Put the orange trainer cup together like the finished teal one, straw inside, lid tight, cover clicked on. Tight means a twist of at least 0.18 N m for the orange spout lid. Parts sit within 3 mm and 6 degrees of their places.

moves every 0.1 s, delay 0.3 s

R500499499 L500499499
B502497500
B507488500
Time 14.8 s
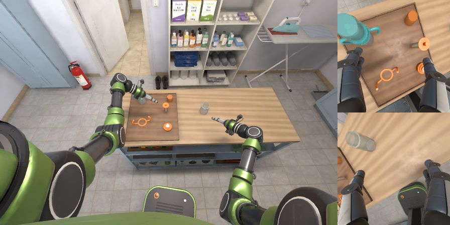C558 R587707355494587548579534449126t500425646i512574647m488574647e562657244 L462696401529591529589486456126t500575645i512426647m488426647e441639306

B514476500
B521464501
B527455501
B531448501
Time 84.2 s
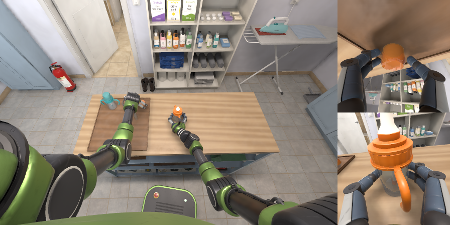C558 R515716381498523597600500502051t500466645i512533646m488534646e551655257 L449719408528590533424500565051t500534645i512467647m488467646e447648294

Lt500477492i500516495m500517495
Lt500477492i500518495m500518495
Lt500476492i500520495m500521495
hold
Lt500478493
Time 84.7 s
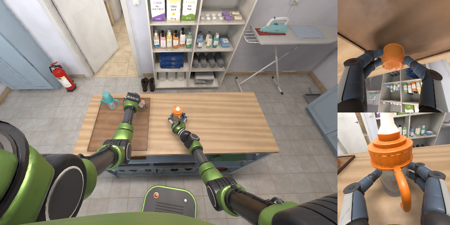C558 R515716381498523597600500502051t500466645i512533646m488534646e551655257 L449719408528590533424500565043t500530645i512470646m488470646e447648294

hold
hold
L501484499
L505468497500499500500
L521456490500495501500
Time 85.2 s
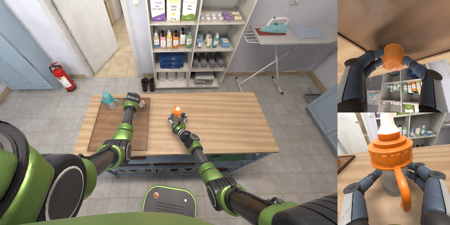C558 R515716381498523597600500502051t500466645i512533646m488534646e551655257 L449719408528590533424500565040t500529644i512471646m488471646e447648294

L540455482500491501500
L557460475499487501500
L565464471499485502500t500479494i500518495m500518495
L569467470499484502500
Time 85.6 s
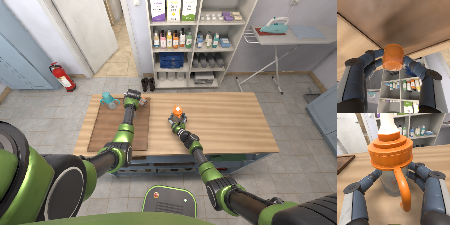C558 R515716381498523597600500502051t500466645i512533646m488534646e551655257 L455707405526590534421499561040t500529644i512471646m488471646e450650289

L570469469499484502500
L570469470499484502500
L570469469499484502500
L571469469499484502500
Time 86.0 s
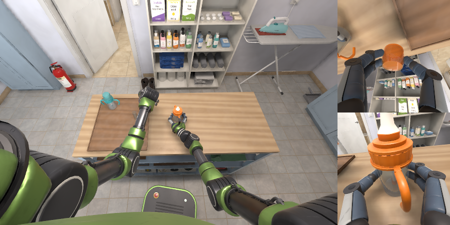C558 R515716381498523597600500502051t500466645i512533646m488534646e551655257 L474697397518591537412498548040t500529644i512471646m488471646e455651284

L570471470499484501500
L564481473499485501500
L553495477499487501500
L534513484
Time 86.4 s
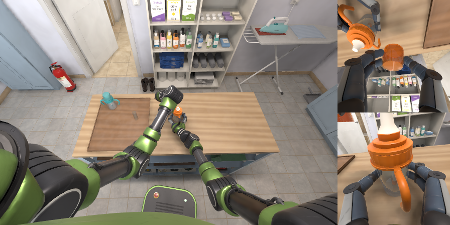C558 R515716381498523597600500502051t500466645i512533646m488534646e551655257 L501685385508591540404496528040t500529644i512471646m488471646e468649285

L517523492
L504523497
L500515499
L499507499500500500500
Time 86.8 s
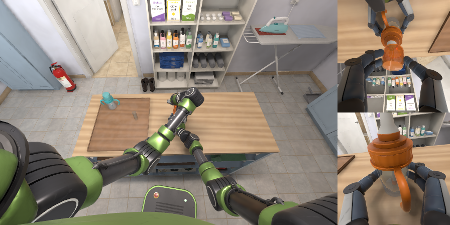C558 R515716381498523597600500502051t500466645i512533646m488534646e550655257 L514687379502592540402495517041t500529644i512471646m488471646e476646287

L500504499
L500502499
Lt500476492m500520494
hold
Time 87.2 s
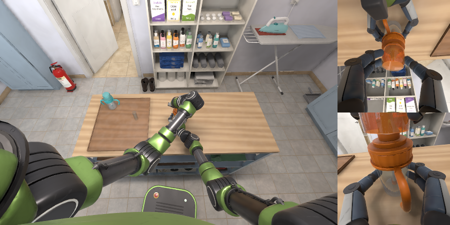C558 R515716381498523597600500502051t500466645i512533646m488534646e551655257 L515691379502592540402495517043t500530645i512471646m488470646e477646287

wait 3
L499499499
hold
hold
L499500499501500498500
L498501500502500495500
L497503500503500494500
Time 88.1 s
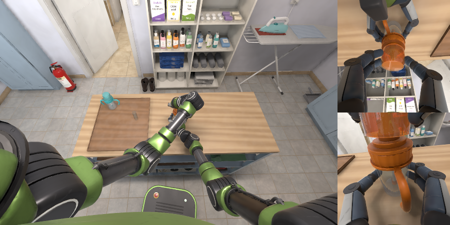C558 R515716381498523597600500502051t500466645i512533646m488534646e551655257 L515691379502592540402495517044t500531645i512470646m488469646e476646287

L498504500
L499504499501503498500
L499504499500510500500
L498503500500516500500
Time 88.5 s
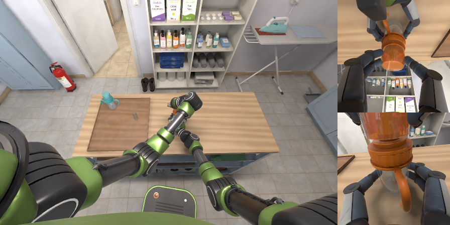C558 R515716381498523597600500502051t500466645i512533646m488534646e551655257 L514692380506591542401499516044t500531645i512470646m488469646e474647285

L498502500500520500500
L498502500500520500500
L498502500500519500500
L498502500501515500500
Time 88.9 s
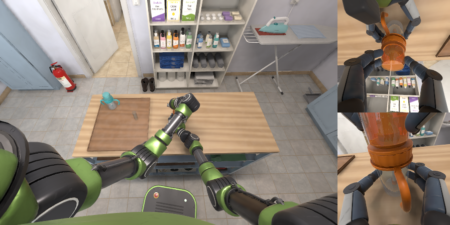C558 R515716381498523597600500502051t500466645i512533646m488534646e551655257 L514694380512591541404500528044t500530645i512470646m488469646e471649283

L499504500
L499507499
L499509499
L499510499
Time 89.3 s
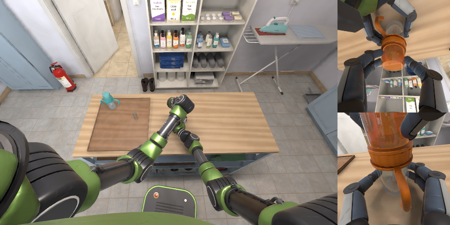C558 R515716381498523597600500502051t500466645i512533646m488534646e551655258 L514694380521590537412500548044t500530645i512470646m488469646e468651280

L499508499
L500500500500500500500
L499500499499500501500
hold
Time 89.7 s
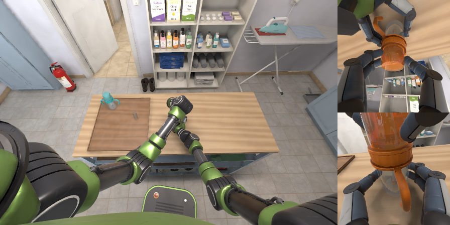C558 R515716381498523597600500502051t500466645i512533646m488534646e551655259 L514695381522590538413500549044t500530645i512469646m488469646e468651281

hold
hold
hold
L499500499
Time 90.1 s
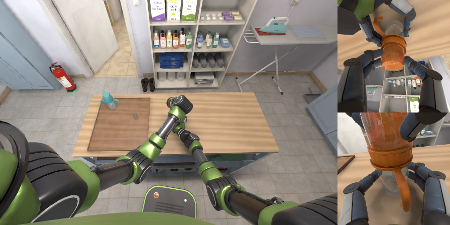C558 R515716381498523597600500502051t500466645i512533646m488534646e551655258 L514694380521590537413500549044t500530645i512469646m488469646e468651280

L499499499
hold
hold
L499497499
L499496499
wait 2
R500500499
hold
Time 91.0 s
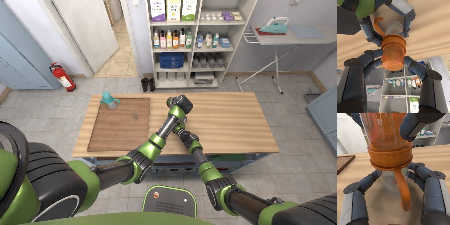C558 R515716381498523597600500502051t500465645i512533646m488534646e551655257 L514694380521591537413500549044t500530645i512469646m488469646e468651280

hold
Rt500513497i500490498m500489498 L500499499t500488497i500511498m500512498
R500500497t500499500i500499500m500499500 L500500499t500499500i500501500m500501500
Rt500499500i500501500m500502500 Lt500501500i500499500m500499500
R500499496t500498500i500503500m500503500 L500497498t500502500i500497500m500497500
R500499496t500498500i500504500m500504500 L499488497t500503500i500496500m500497500
R500498494t500493500i500508500m500508500 L498478495t500508500i500492500m500492500
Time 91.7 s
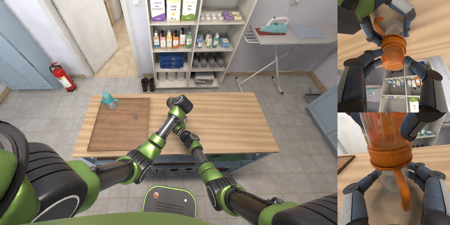C558 R515716381498523597600500502053t500464645i512533646m488535646e551655257 L514694380521590537413500549046t500531645i512469647m488468647e468651280

R500494487t500483500i500516500m500515500 L492470485t500512500i500489500m500490500
R500490475t500486500 L486468474i500492500
R501485460i500509500m500508500 L480473462
R501479449t500498500 L478480456
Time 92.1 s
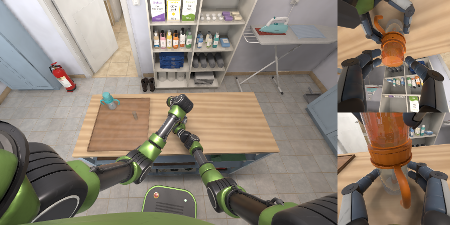C558 R515716379498523597600500502065t500458645i512540646m488541646e551655255 L514690379521590537413500549058t500537645i512462647m488462647e467651279

R501475444 L480488460
R501473446 L485493469
R501477456 L491497483
R501482469
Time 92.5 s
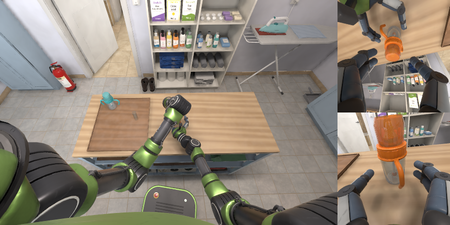C558 R515712368498523597600500502087t500447645i512551646m488551646e554658241 L508681369521590537413500549072t500545645i512456647m488456647e462654272

R500489483 L499500499
hold
hold
hold
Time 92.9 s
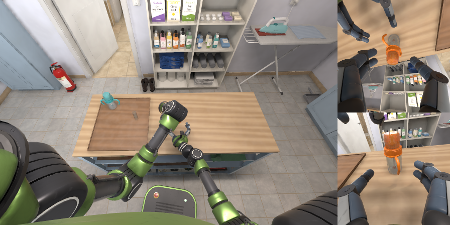C558 R516704352498523597600500502087t500447645i512551646m488551646e561657223 L504680362521590537413500549072t500545645i512456647m488456647e458656267

hold
hold
hold
R499500499
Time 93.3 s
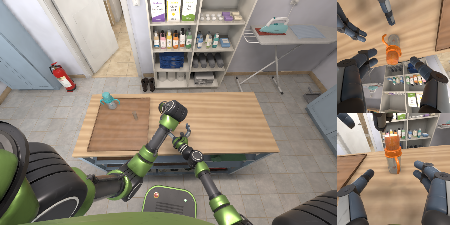C558 R516703351498523597600500502087t500447645i512551646m488551646e561657222 L504680362521590537413500549072t500545645i512456647m488456647e458656266

hold
hold
R499500499
hold
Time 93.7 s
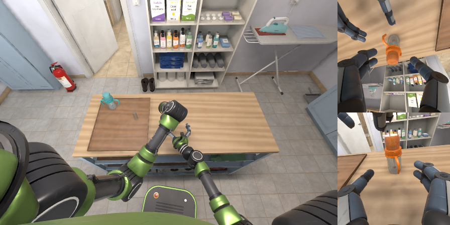C558 R516703351498523597600500502087t500447645i512551646m488551646e561657222 L504680362521590537413500549072t500545645i512456647m488456647e458656266

hold
hold
hold
hold
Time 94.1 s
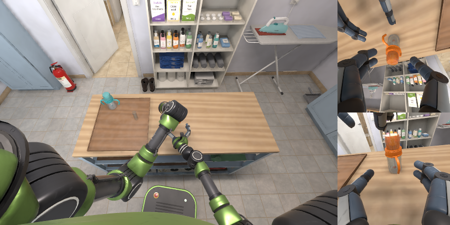C558 R515703351498523597600500502087t500447645i512551646m488551646e561657222 L504680362521590537413500549072t500545645i512456647m488456647e458656266

done
